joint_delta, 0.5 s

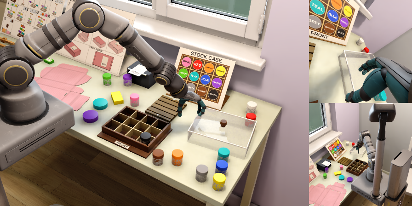R joints 30 52 -11 87 49 7 -41, 510 -336 99, 0 1 -100, 77 -64 -1, 60, tips 13 3 105, 18 75 105, 3 76 105. Torso joints 582. Base. Camera -404 -874 894, 64 50 -58, 62 -78 2

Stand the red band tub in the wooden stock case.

R480521473466500515522501t500499500i500500500m500500500 B500500500
